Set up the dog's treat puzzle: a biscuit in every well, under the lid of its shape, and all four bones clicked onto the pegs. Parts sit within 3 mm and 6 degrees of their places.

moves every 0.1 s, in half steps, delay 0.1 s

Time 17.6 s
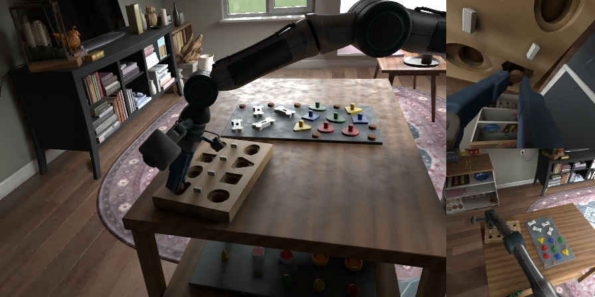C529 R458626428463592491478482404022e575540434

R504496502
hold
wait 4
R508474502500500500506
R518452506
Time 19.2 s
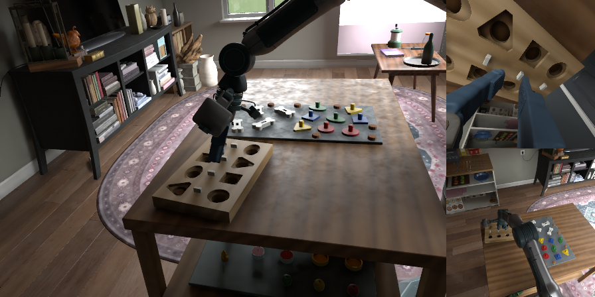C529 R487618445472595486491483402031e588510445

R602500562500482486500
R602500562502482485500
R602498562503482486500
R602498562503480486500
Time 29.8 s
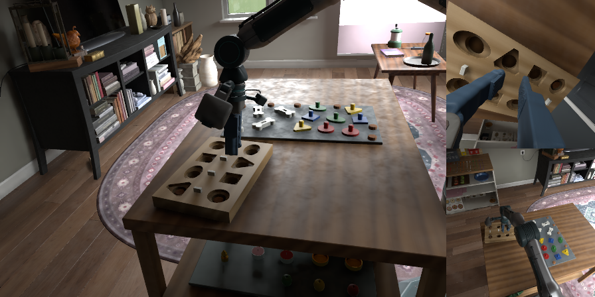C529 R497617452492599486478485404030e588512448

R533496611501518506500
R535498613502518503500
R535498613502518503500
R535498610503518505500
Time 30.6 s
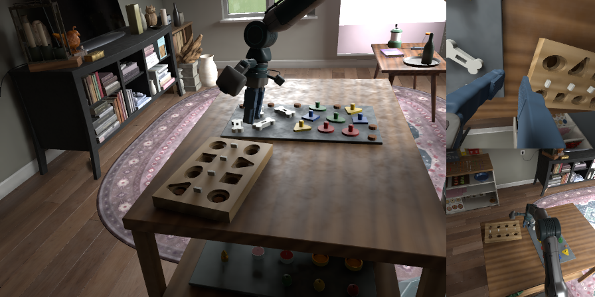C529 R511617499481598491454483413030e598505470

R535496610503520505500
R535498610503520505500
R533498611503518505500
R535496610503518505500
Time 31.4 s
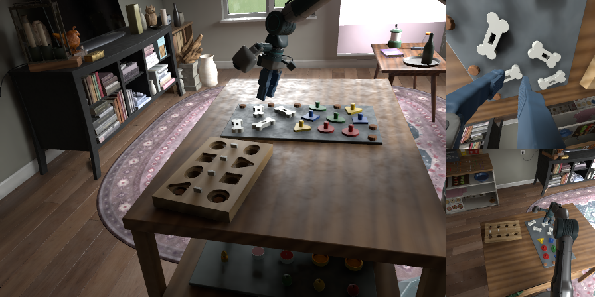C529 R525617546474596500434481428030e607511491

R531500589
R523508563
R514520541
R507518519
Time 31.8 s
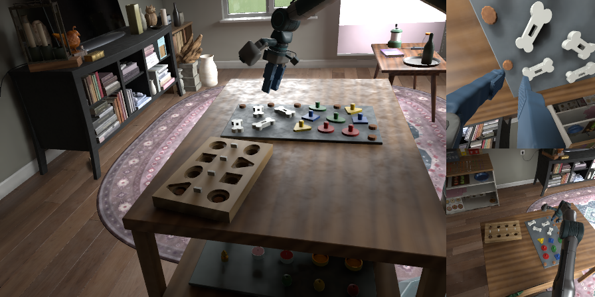C529 R531618564473596502431481430030e610518500

R503510505
R502502499
hold
hold
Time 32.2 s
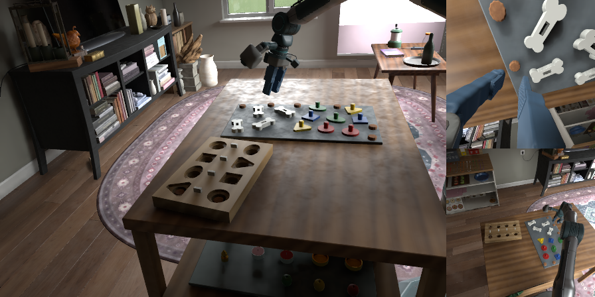C529 R531621567473596502431482430030e610521502

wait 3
R502496496
R500496493
hold
hold
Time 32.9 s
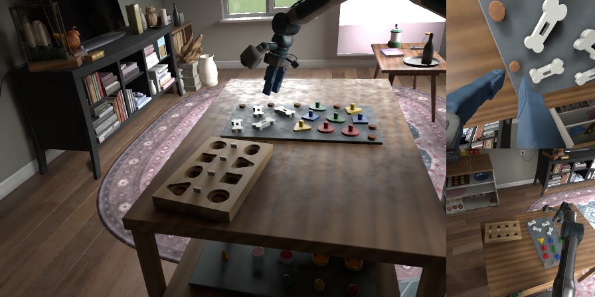C529 R531621567473596502431482430030e610521502

hold
R498516497
R497534495
R497546495
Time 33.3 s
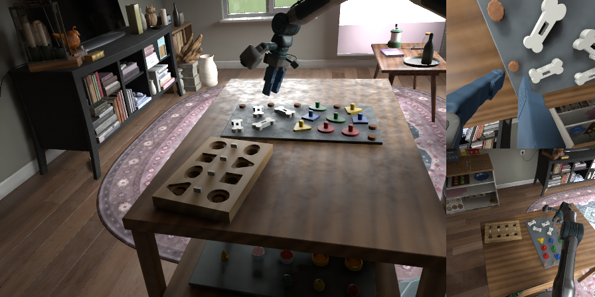C529 R531622566473596502431482430030e609521502

R498538497
R500530496
R501518497
R501508497
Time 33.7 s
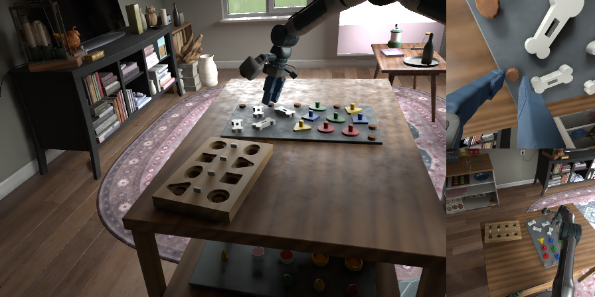C529 R530631566473596502431482430030e608526503

hold
hold
R502498496500500500490
hold
hold
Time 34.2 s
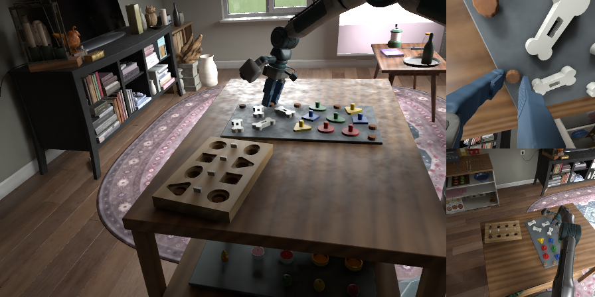C529 R530633566473596502431482430030e607527503

hold
R502496499
hold
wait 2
R501474497
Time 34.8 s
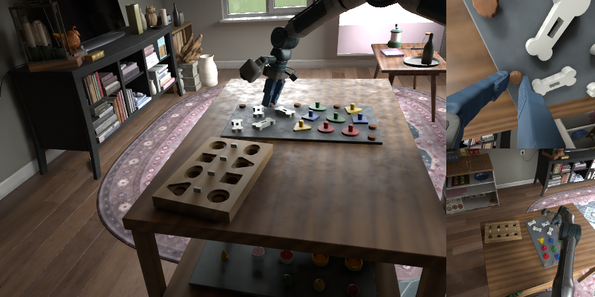C529 R530633566473596502431482430022e607527503

R499450491
R487436471
R472440444
R458462420500498500500
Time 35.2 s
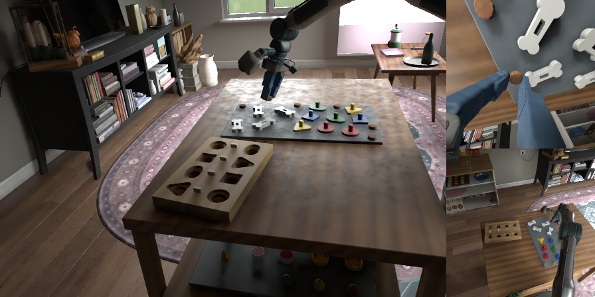C529 R528624562472596502431482430022e608522501

R454484406500496500500
R451498401499494498500
R449496402
R449496402498496501500
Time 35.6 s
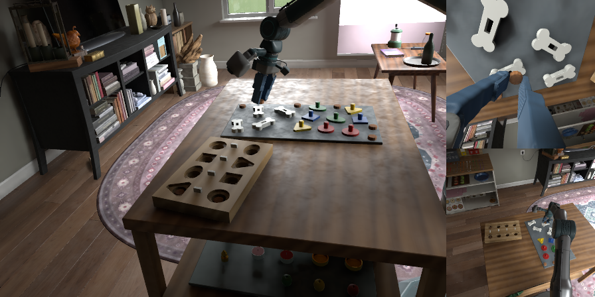C529 R518621544473596501433482428022e604516491

R450498400498494501500
R450496400500494500500
R448496401500494500500
R449496402
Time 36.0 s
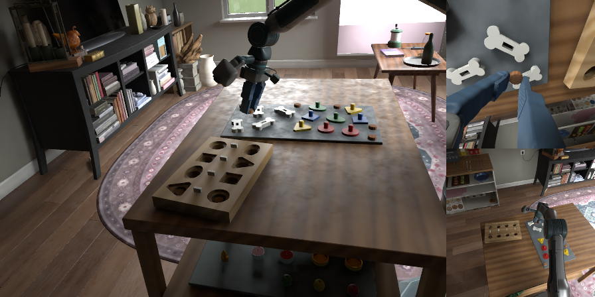C529 R507621523473596500435482426022e598514481

R449498402499496503500
R451498401501494502500
R451496401500494500500
R448496401
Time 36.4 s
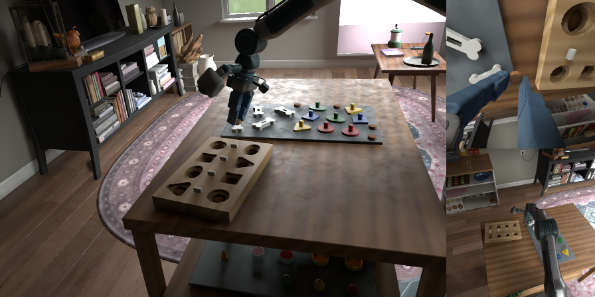C529 R496621503473596500438483424022e593514471

R448498401498496501500
R451498401498494501500
R452496403498494501500
R449496402500494500500
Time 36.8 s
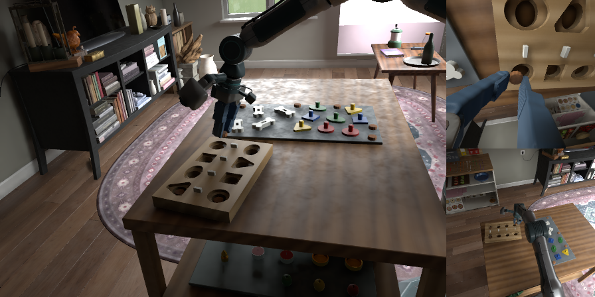C529 R485621483473596498440482422022e587518461

R449498402
R449498402499496503500
R453498405499496503500
R456498414
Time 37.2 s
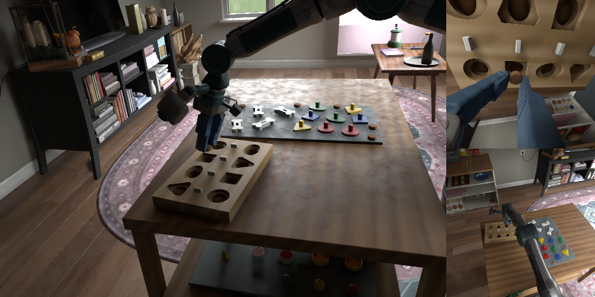C529 R474621462473596498443482420022e581525451

R463502424
R474512446
R484520467
R494516487
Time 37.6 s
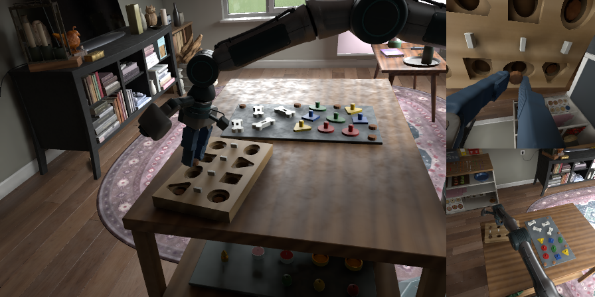C529 R466623448473596498443483420022e576535443

R500508496
R502500499
hold
hold
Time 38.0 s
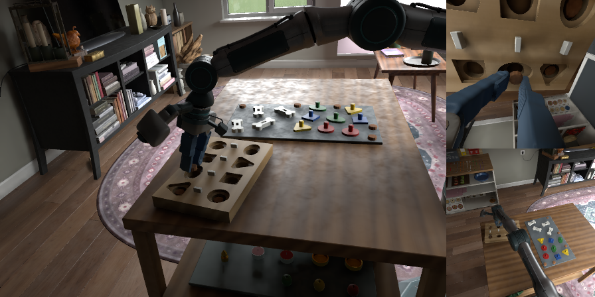C529 R465625447473596498443482420022e575538442

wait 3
R504498502
R506498506
hold
hold
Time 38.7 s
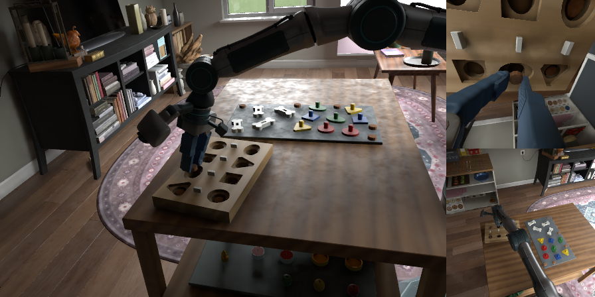C529 R465625447473596498443482420022e575538442

hold
R506502501
R507506500
R507506500
R504502500
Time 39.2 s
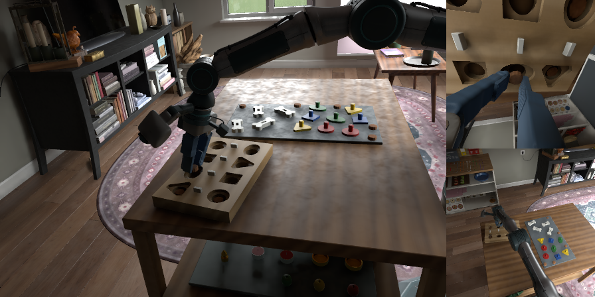C529 R466626448473596498443482420022e575537442

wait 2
R503496501
hold
R503496501500500500503
hold
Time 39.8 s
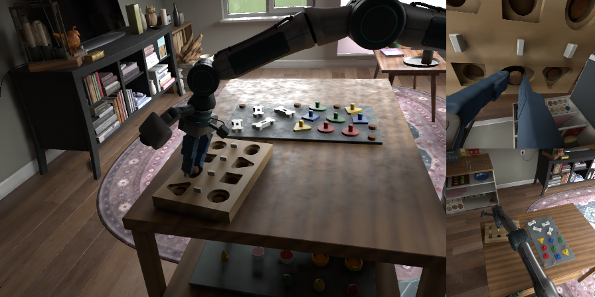C529 R466627447473596498443482420022e575538442

hold
hold
hold
hold
R507476500500500500506
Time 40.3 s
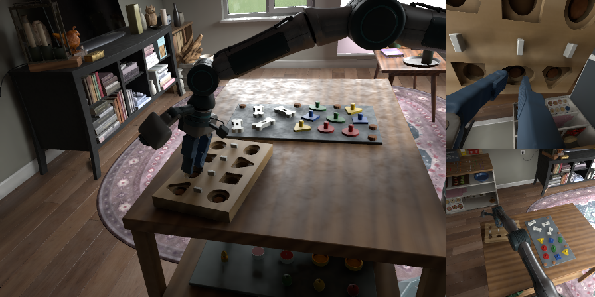C529 R466627447473596498443482420025e575538442

R514454500
R543448509500498500500
R577464518499496498500
R600478528498494497500
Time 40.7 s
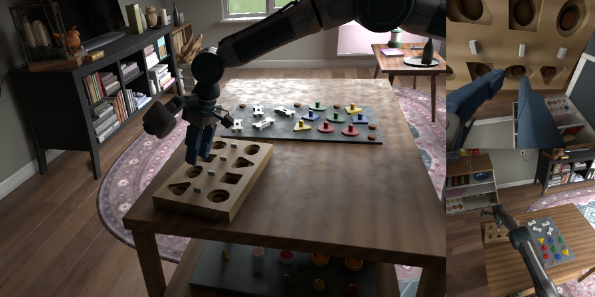C529 R471620448473596498444482419031e578529442

R608490530497492495500
R609498529497492492500
R608500527497490492500
R609500529497490492500
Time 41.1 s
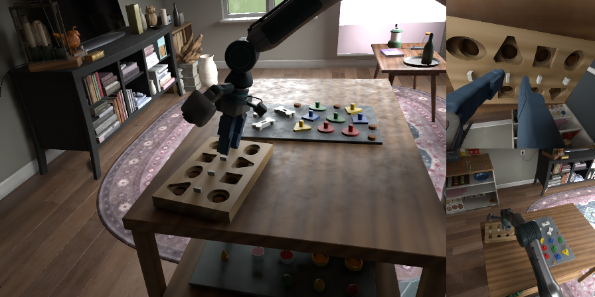C529 R493618454476597495448482416031e589508446

R609498529499490494500
R609498529499492494500
R609498529497492492500
R608500530499490491500
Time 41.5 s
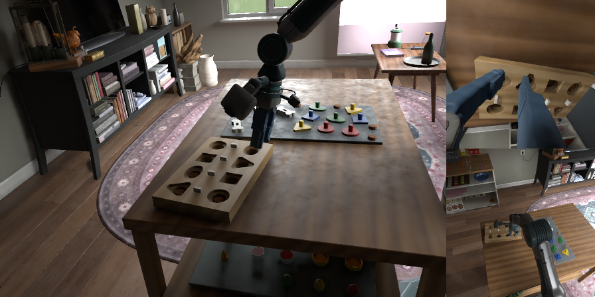C529 R516618460479598492453483413031e600495450

R607500528499490491500
R608500527497490492500
R609498529497492492500
R608498530499490491500
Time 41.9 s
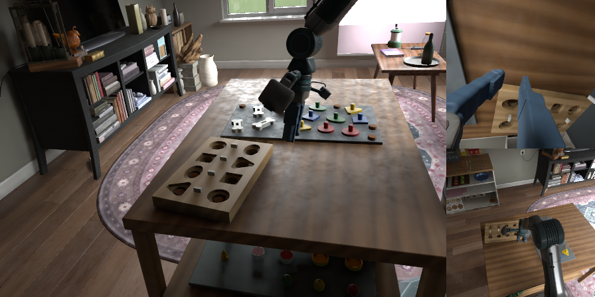C529 R538618465484598489459484410031e611487453

R607498528500490493500
R609500529500490493500
R609500529499492491500
R608498530499492491500
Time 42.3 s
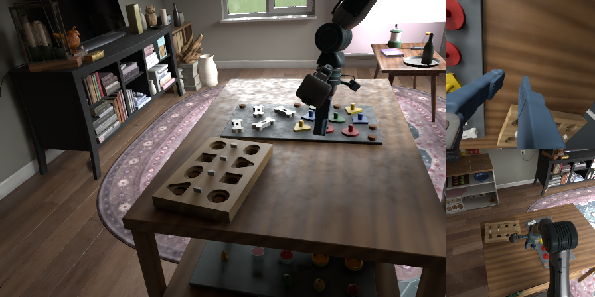C529 R561618471489599488465485408031e621480456

R607498528500490493500
R608498527500492493500
R607500528499494494500
R597502527500496496500
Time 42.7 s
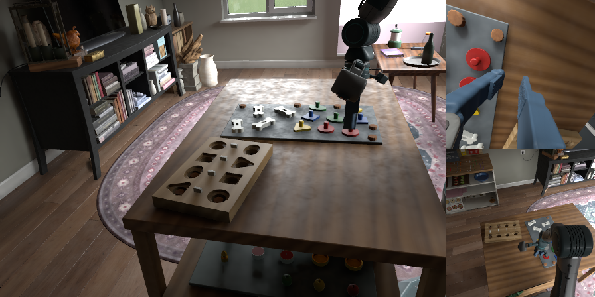C529 R583618477494599487469485406031e632475458

R582506522
R559514515501498497500
R537520510
R516518507
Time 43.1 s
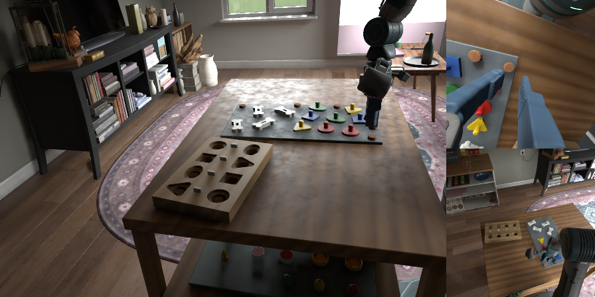C529 R598620481495599486471485405031e639473461

R506512501
hold
hold
hold
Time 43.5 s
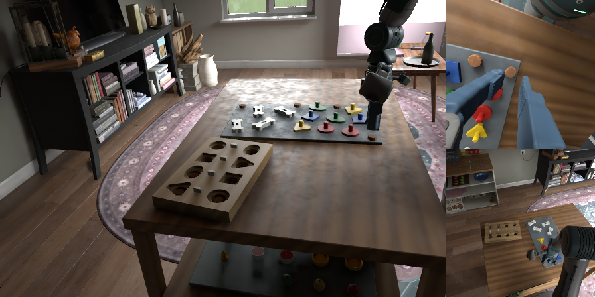C529 R599623482496599486471485405031e637474463

R502498499
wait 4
R500498496
hold
hold
R501498497
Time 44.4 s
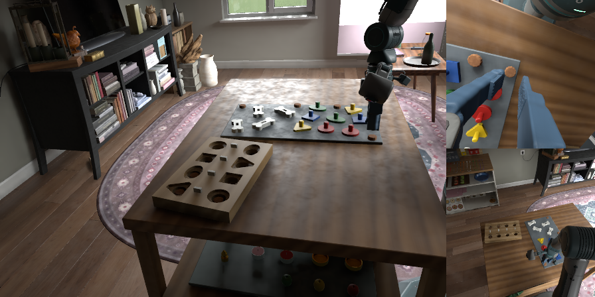C529 R599623481496599486471486405031e637474463

hold
R502500499
R506514501
R509530504502500499500
R509540504
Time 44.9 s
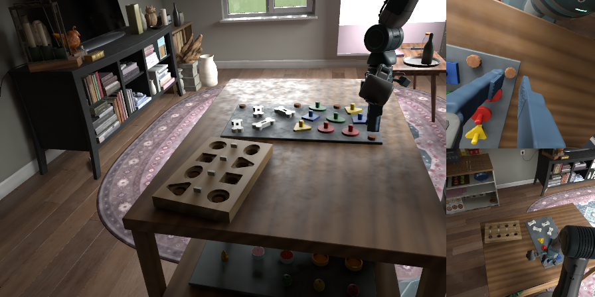C529 R600625482496599486471486405031e636475464

R506538501
R503530501
R502520499
hold
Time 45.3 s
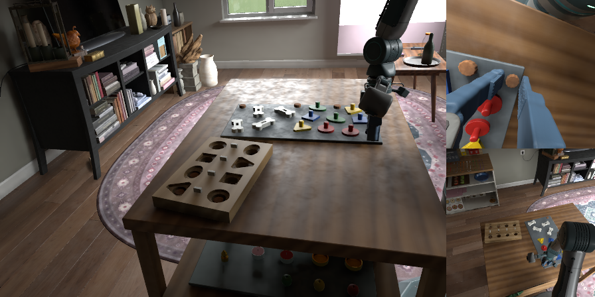C529 R600633482496599487471486405031e630479469

R501502497
hold
hold
R501498497498500501489
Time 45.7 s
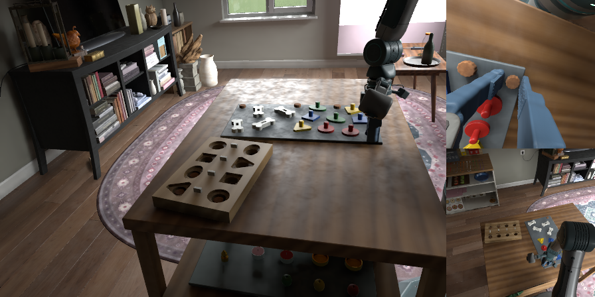C529 R600633482496599488471487405031e629480470

R501496497
hold
R501496497
hold
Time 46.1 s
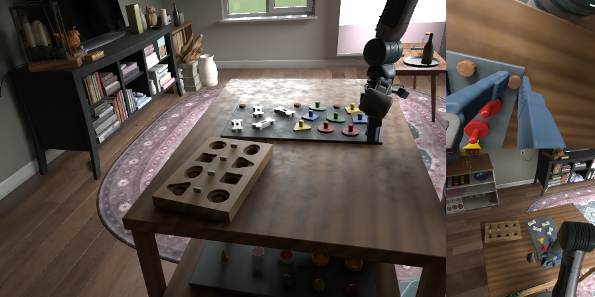C529 R600633482496599487471486405022e630480470

hold
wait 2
R501474497
R494450494
R468444482
